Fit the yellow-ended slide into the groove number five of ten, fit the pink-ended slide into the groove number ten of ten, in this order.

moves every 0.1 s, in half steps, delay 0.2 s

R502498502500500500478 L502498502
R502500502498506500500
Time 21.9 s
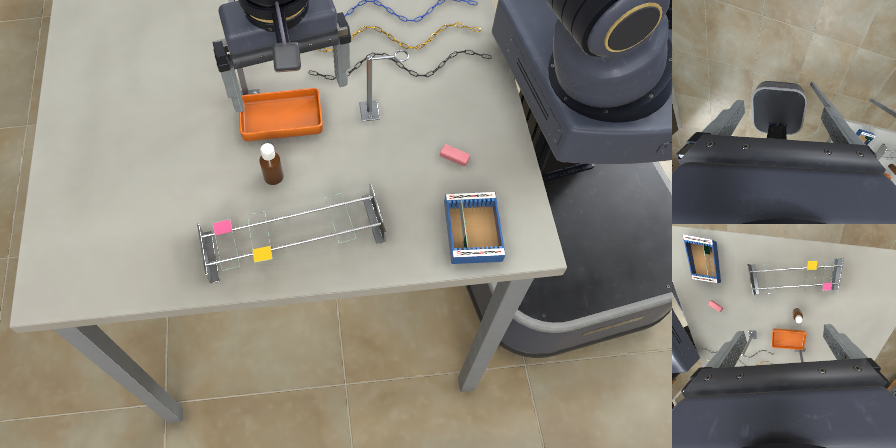C563 R482658373500600500404500473110e551570396 L646654322500600500404500472110e677576392

R500504500496516499500
R497510495492526498500
R492514490490532500500
R488520489490536500500
R487526487492536500500
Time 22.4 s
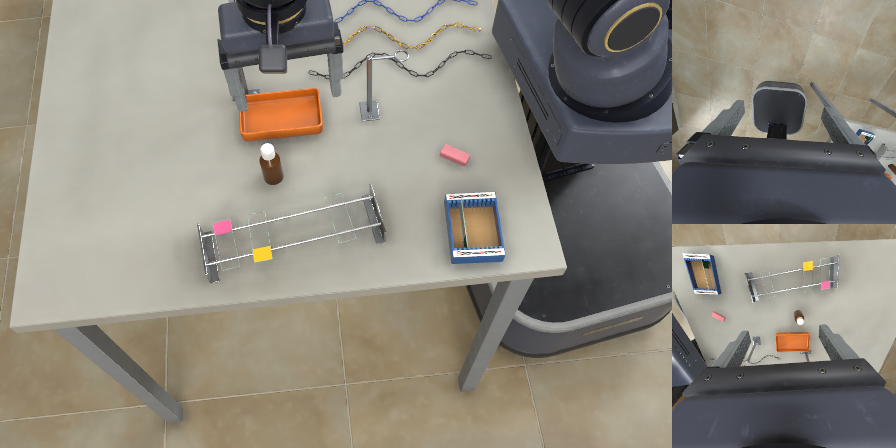C563 R481660372501600496401500487090e550570396 L646654322500600500404500473110e677576392

R484528482489536502500
R484528482489536502500
R485528484489536502500
R486528482491534504500
R486528482491534504500
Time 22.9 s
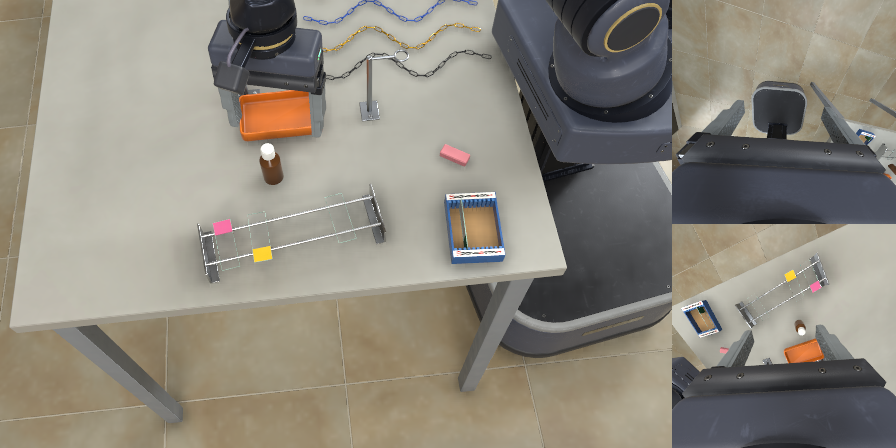C563 R476667368497599487402500521088e545572394 L646654322500600500404500473110e677576392

R486528482491536504500
R485530484491536504500
R485530484490536506500
R485530484492536506500
R487530485492534506500
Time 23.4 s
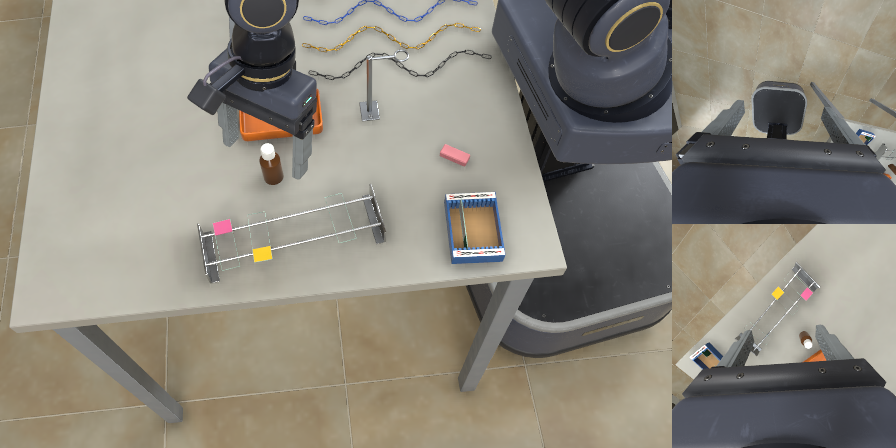C563 R472676362489598482415500552088e541574392 L646654322500600500404500472110e677576392

R489532485492536506500
R487532487492536506500
R489534487494534507500
R491534488494534509500
R492534488494536509500
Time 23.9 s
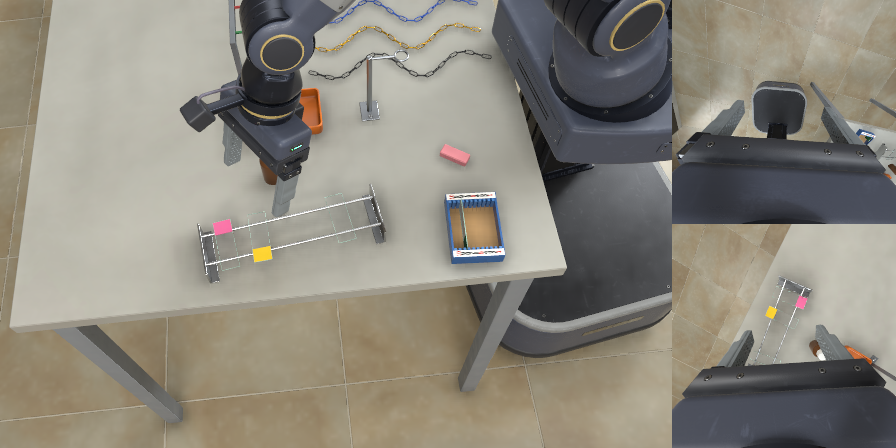C563 R468685358477595481437500577088e537576390 L646654322500600500404500472110e677576392

R494530490496536509500
R497526493496536509500
R499522496496536509500
R500516500498532508500
R502508500499522506500
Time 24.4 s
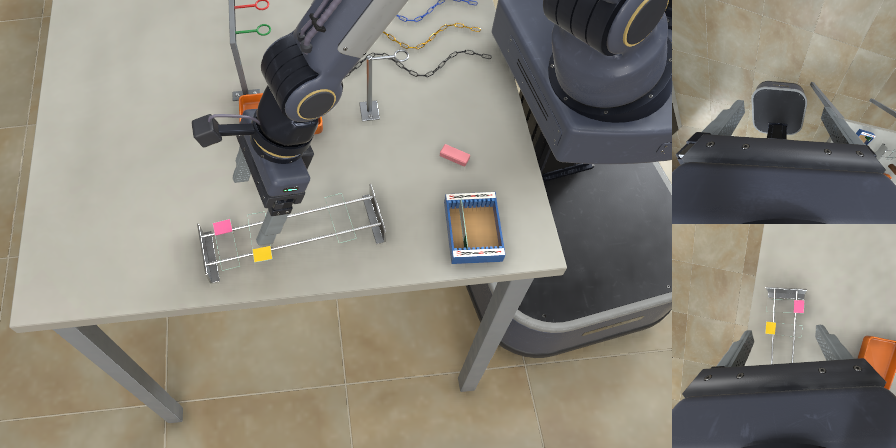C563 R466694355464592487466500594088e533579384 L646654322500600500404500472110e677576392

R500504500499512504500
hold
hold
hold
hold
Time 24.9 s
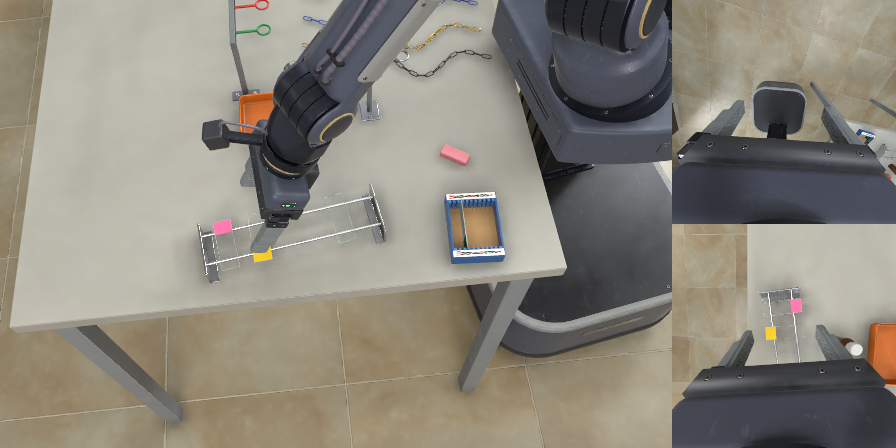C563 R466696354459591492479499598088e535581377 L646654322500600500404500472110e677576392

R503496503
R503496505
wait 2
R502498502500500502500
R503504503498500510500
R505512503496502518500
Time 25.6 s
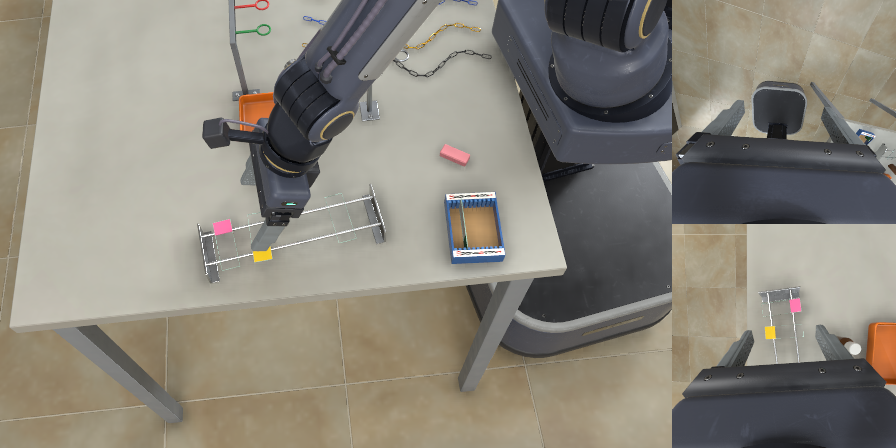C563 R466696355459591492479499598088e535580377 L646654322500600500404500472110e677576392

R508524502493502521500
R510532500492500525500
R510534502494500525500e524550395
R510534502496502526500e525562391
R508534502495502523500e517568406
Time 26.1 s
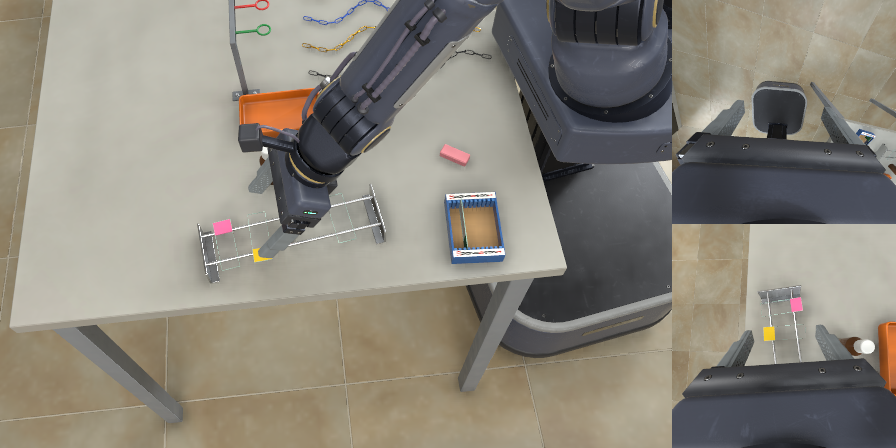C563 R468702355443582488480500598088e538584365 L646654322500600500404500473110e677576392

R505534505496500518500
R505528505497500512500
R503524503
R502516500500500502500
R502508502
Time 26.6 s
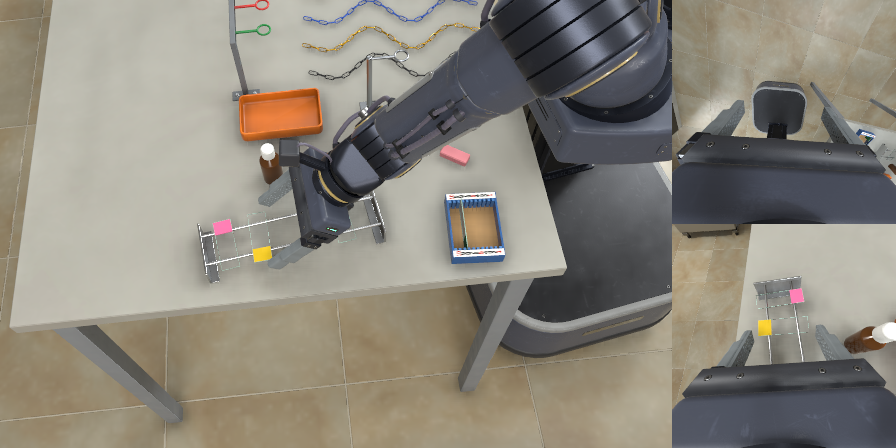C563 R469710355431571486481501598088e542600343 L646654322500600500404500472110e677576392

R502502502
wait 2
R500498500500500500497
hold
R502498502
R502498502500500502497
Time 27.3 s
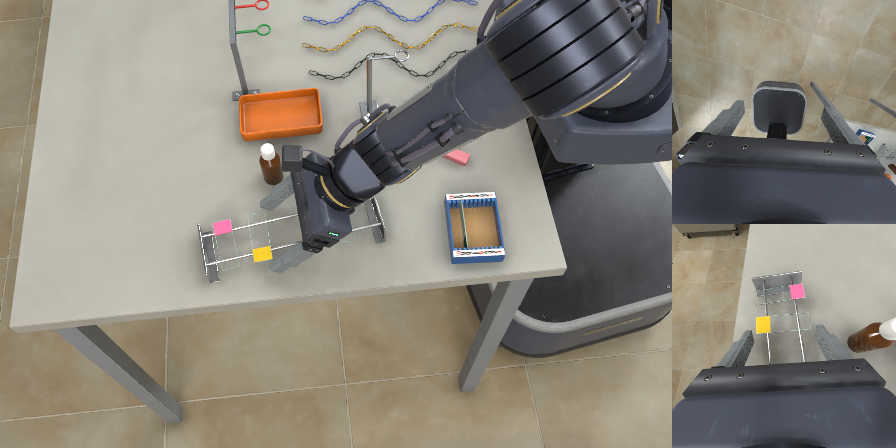C563 R469713355431571486481500598088e541603341 L646654322500600500404500472110e677576392

hold
R502498502500500500497
hold
R502498502500500500497
hold
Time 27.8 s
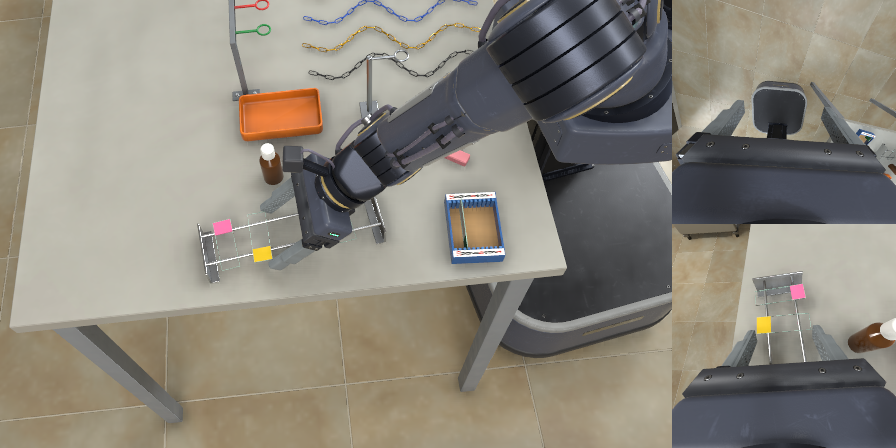C563 R469713355430570486481500598079e541603340 L646654322500600500404500472110e677576392

R502498502500500500497
hold
R502498502500500500497
hold
hold
R502490500
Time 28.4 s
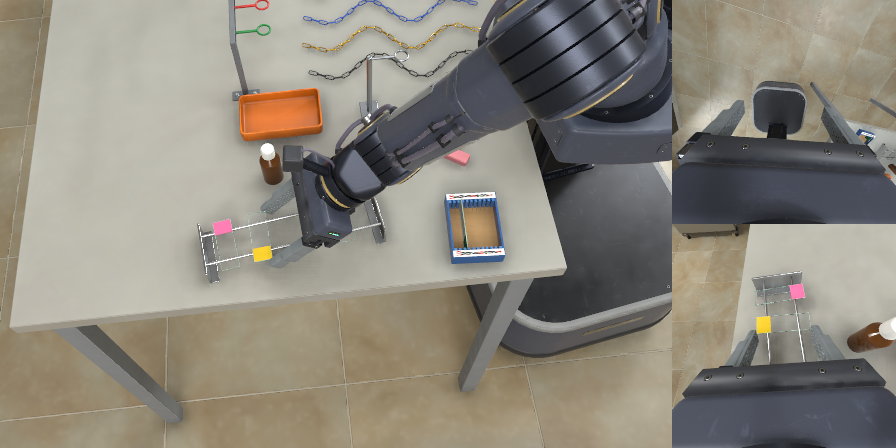C563 R469713355430570486481500598074e541603340 L646654322500600500404500472110e677576392

R504482501500500498500
R514468503501502488500
R528458504503502476500
R546454506505502468500
R558458505506504463500
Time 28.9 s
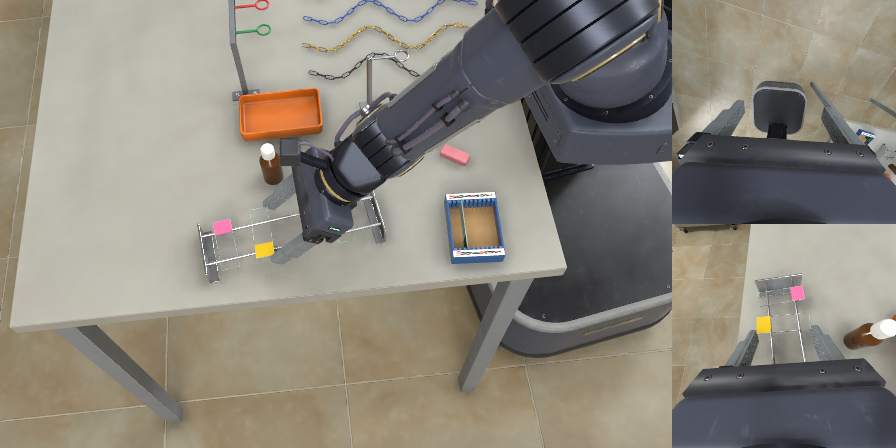C563 R471708355435575488482500598074e542597345 L646654322500600500404500472110e677576392

R565464504506504463500
R569472505506504463500
R573476504507504461500
R573480504505504462500
R573484504505504462500
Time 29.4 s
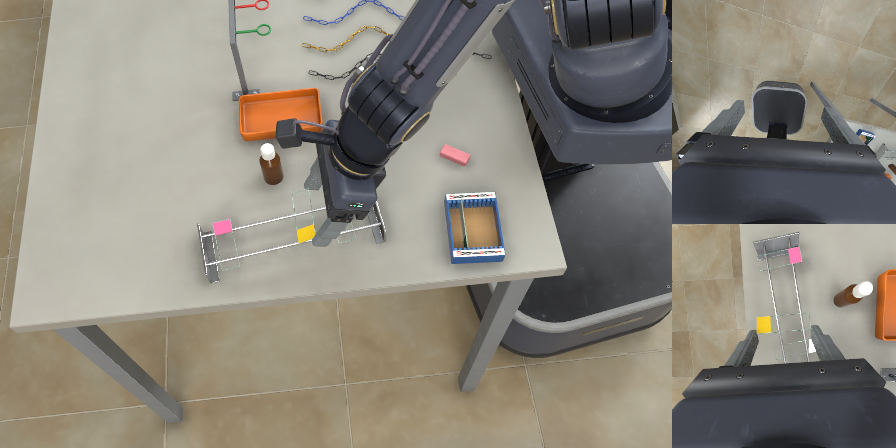C563 R488699356463593494485500599074e546577372 L646654322500600500404500472110e677576392

R573486504505504462500
R573488504505504460500
R573492504505504460500
R573496504505504462500
R573498504503504462500
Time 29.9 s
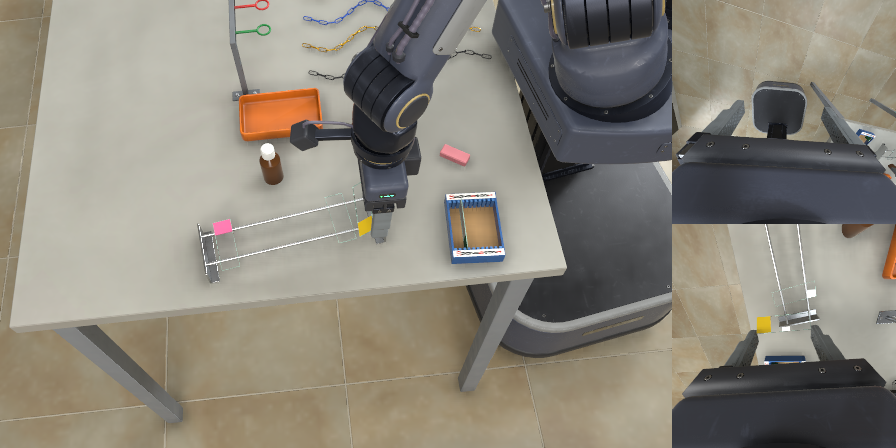C563 R507695357498600500489500599074e545573386 L646654322500600500404500472110e677576392

R573500504503504462500
R572502506503504460500
R570506506503502462500
R569510505503504462500
R564514506503504462500
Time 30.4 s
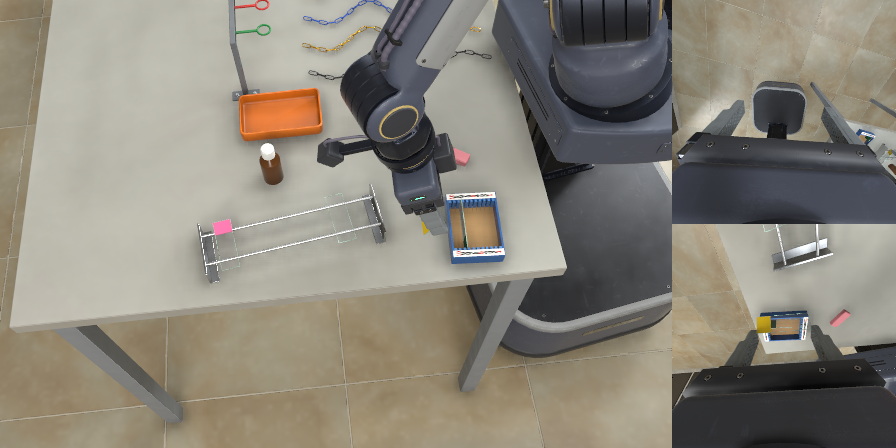C563 R527695358534594503492500600074e544575381 L646654322500600500404500472110e677576392

R556518505503504462500
R540522503502504464500
R526522504501504469500
R514518503499502477500
R505510503499500487500
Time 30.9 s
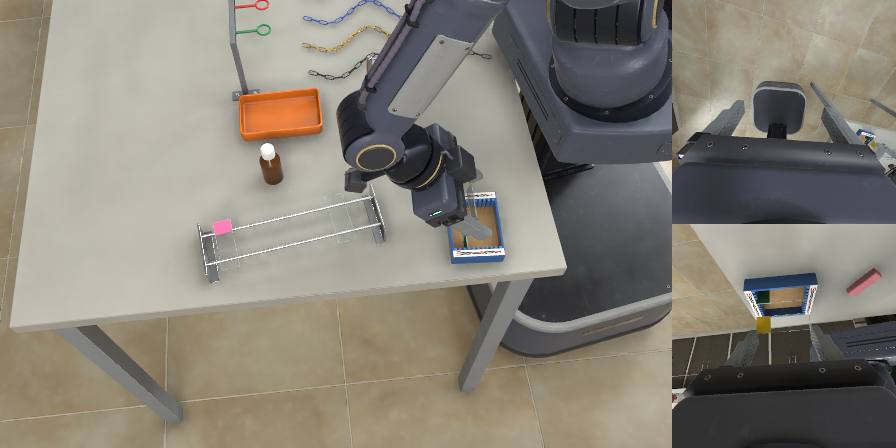C563 R540700359561579503495500600074e538583366 L646654322500600500404500472110e677576392

R503504503499500494500
hold
hold
hold
R500502502
R502506500502500502500
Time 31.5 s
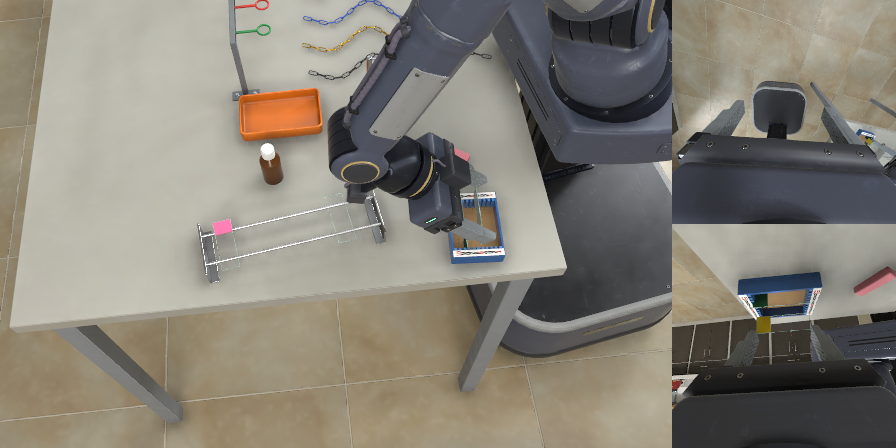C563 R542703359571571503496500600074e533590360 L646654322500600500404500472110e677576392

R504508501
R504510501
R502510502500502500500
R502506502
R502502502
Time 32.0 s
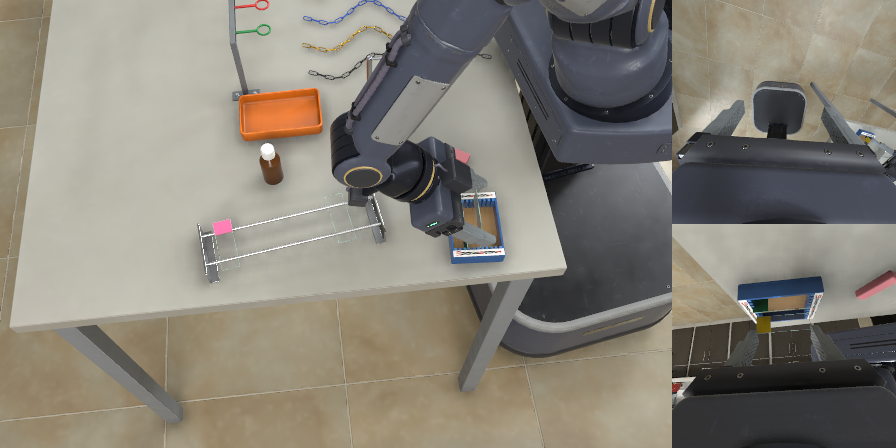C563 R543705359570571503496499600074e533591359 L646654322500600500404500472110e677576392

R502502502
R500504502
R500508502
R502510502
R502510502
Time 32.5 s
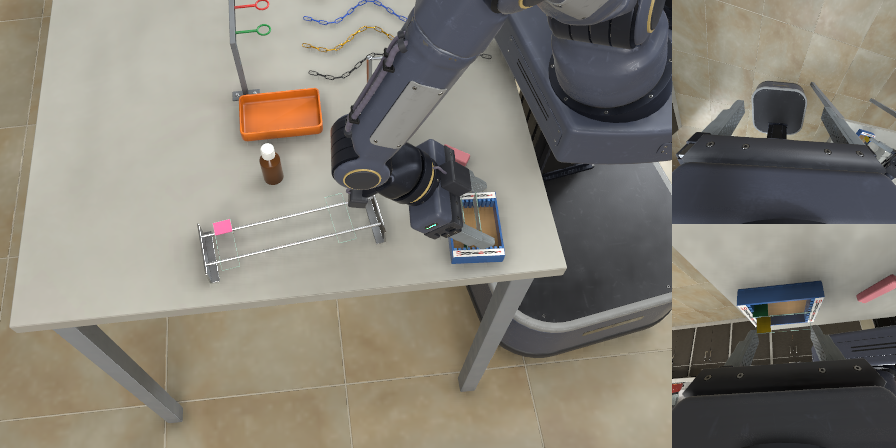C563 R543707359570571503497499600074e532592358 L646654322500600500404500472110e677576392

R502508502
R502508502
R502506502
R500504500
R500504500
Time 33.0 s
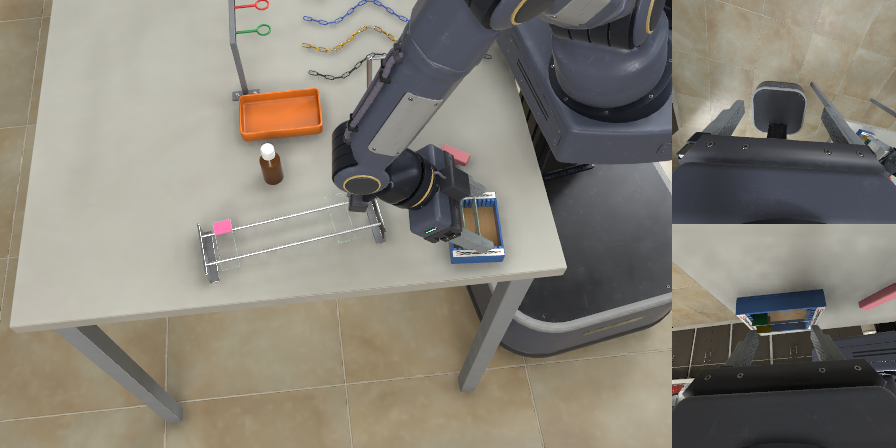C563 R543709359570571503497499600074e531595356 L646654322500600500404500472110e677576392

hold
R502502502
R502498502
hold
hold
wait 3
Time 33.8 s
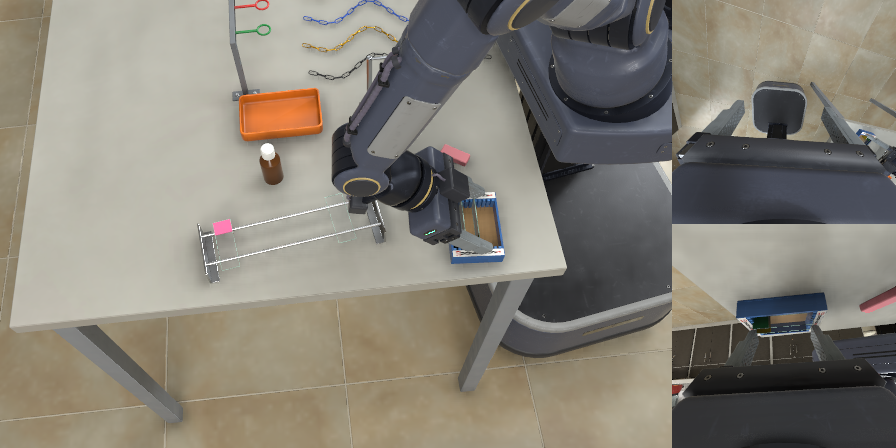C563 R543710359570572503497499600074e530595356 L646654322500600500404500472110e677576392

R502498502500500500514
hold
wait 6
R498488502
R492474500499498504500
R469460499498496516500
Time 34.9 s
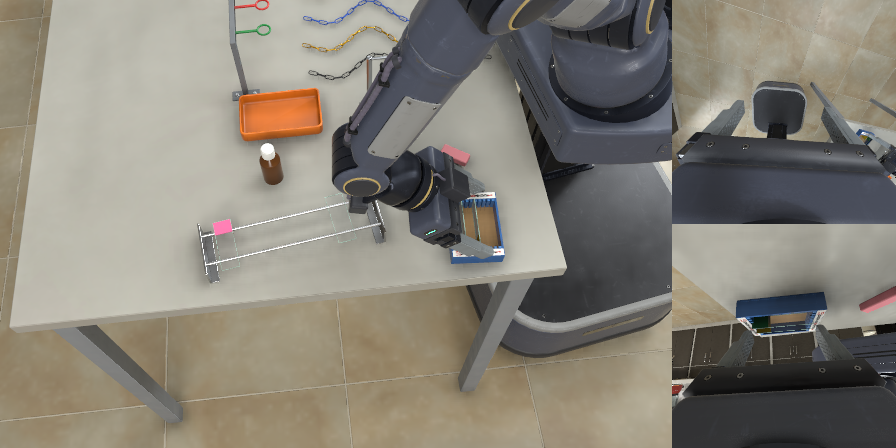C563 R543710359570571503497499600088e530595356 L646654322500600500404500472110e677576392

R447450498498496526500
R421454496498494534500
R401462494497492538500
R393472492497492538500
R389478493497492538500
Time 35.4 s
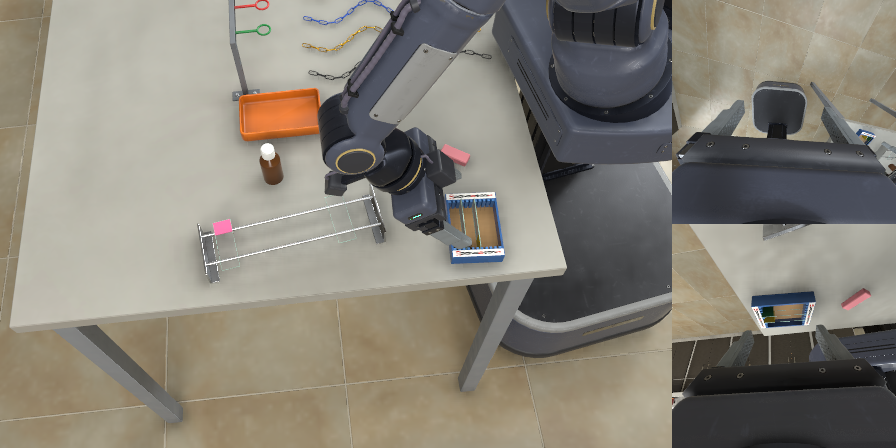C563 R534701358559581503494500600088e537584366 L646654322500600500404500472110e677576392

R387484493495494538500
R385488492495494540500
R384492494495492540500
R385496492493492539500
R383500492493492539500
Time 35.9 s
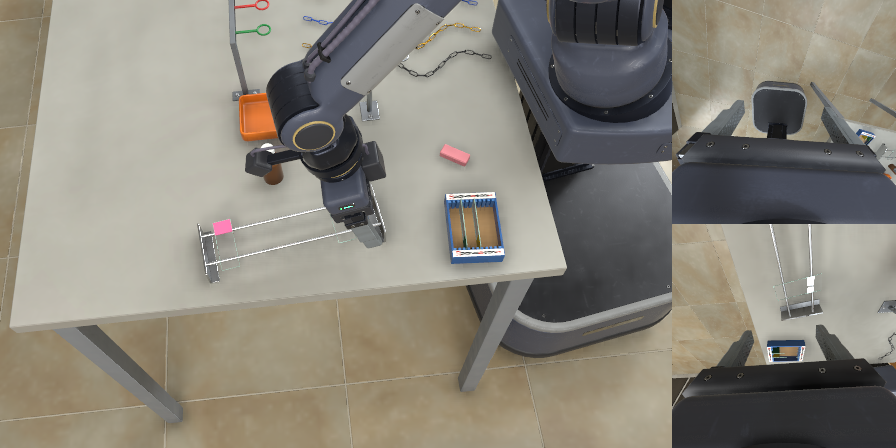C563 R501695355523597503487500599088e539581370 L646654322500600500404500473110e677576392

R387504493493492539500
R393508494493492539500
R401512494491492539500
R421514494491492539500
R439516496492494537500
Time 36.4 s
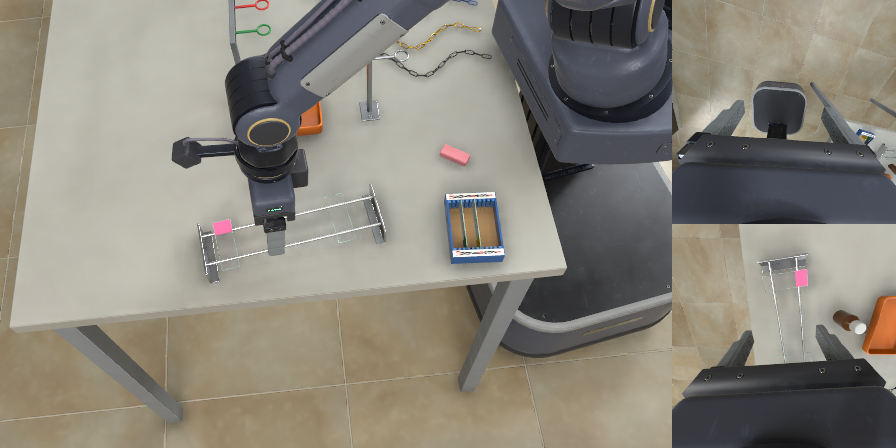C563 R469695353487599498480500598088e535585366 L646654322500600500404500472110e677576392

R464516498491496529500
R481514502494496519500
R495508503497498512500
R502502502
hold
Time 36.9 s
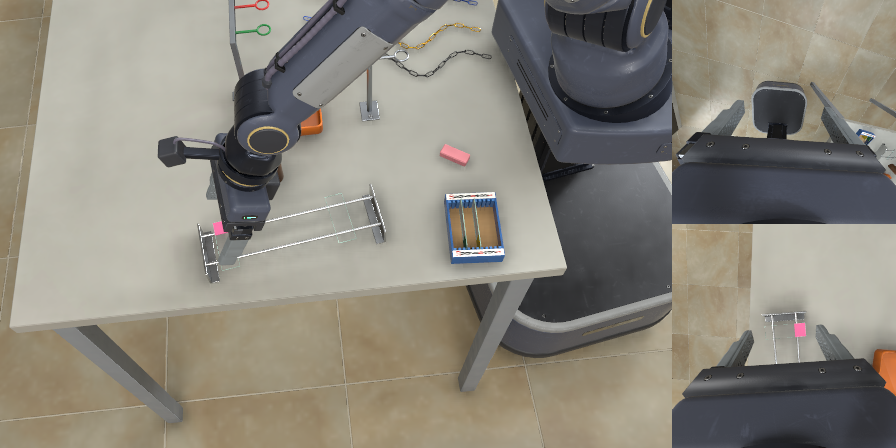C563 R455699351462592490475500597088e530588367 L646654322500600500404500473110e677576392

hold
R503506503495500511500
R505514503493500523500
R511522507493500529500
R513530507492500533500
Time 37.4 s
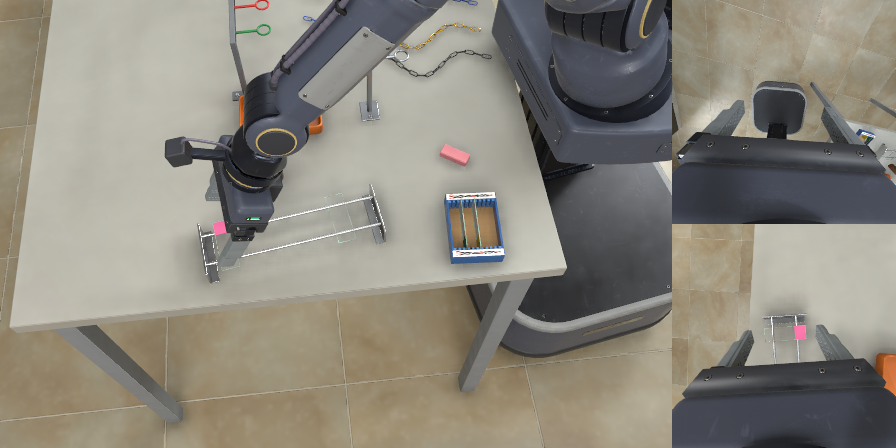C563 R455701351456589488474500597088e530588368 L646654322500600500404500472110e677576392

R513534505493500531500
R510532502492500525500
R508528500494498515500
R506522501496498507500
R503514503
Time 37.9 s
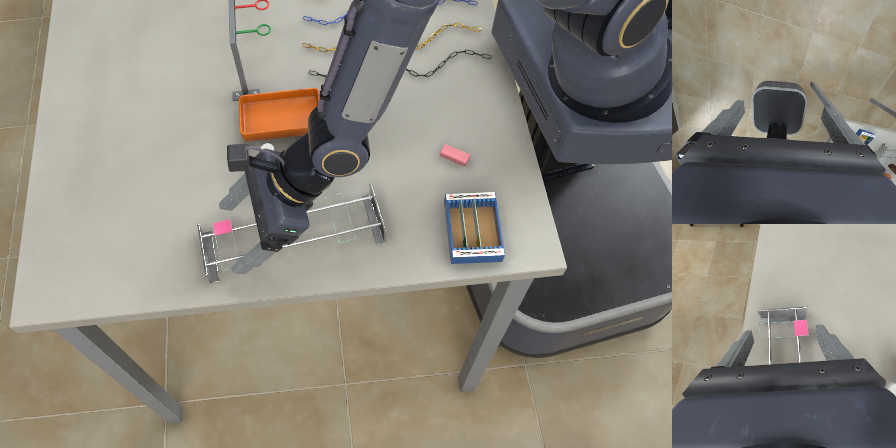C563 R457709352434573483475499597088e520592375 L646654322500600500404500472110e677576392

R502508502
hold
hold
hold
R502498502500502500497
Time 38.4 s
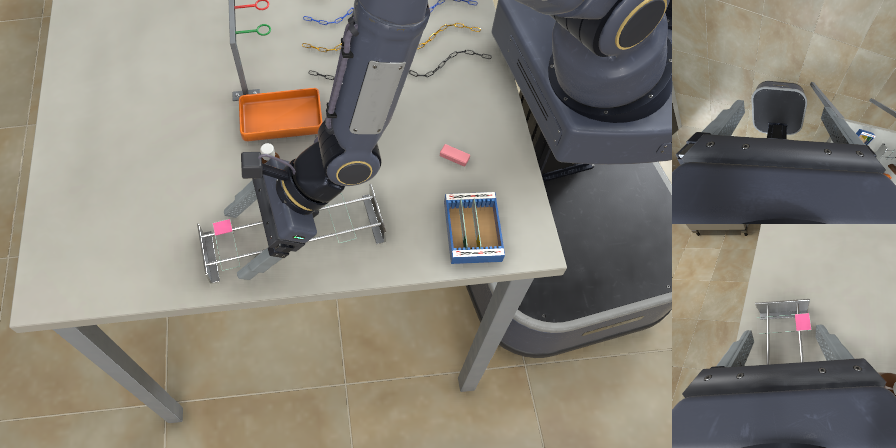C563 R458713352432571481474500596088e516596374 L646654322500600500404500472110e677576392

hold
hold
hold
hold
R500498502500498500497
hold
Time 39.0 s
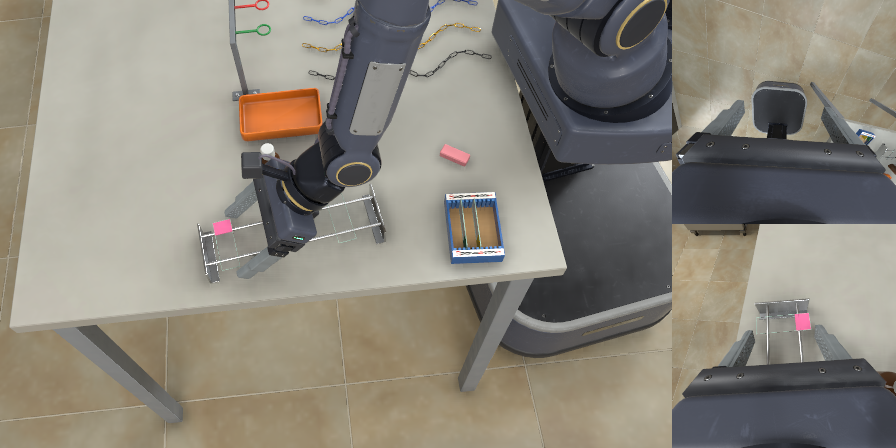C563 R458713352432571482475500597085e516596374 L646654322500600500404500472110e677576392

R502498502500500502497
hold
R502500502500500500497
hold
R502498502500500500497
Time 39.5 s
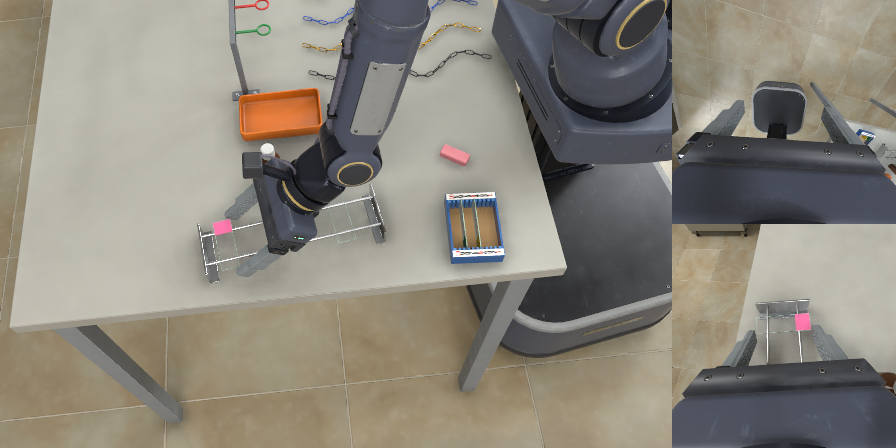C563 R458713352431570482474500597079e516596374 L646654322500600500404500472110e677576392

hold
R502498500500500500497
hold
hold
hold
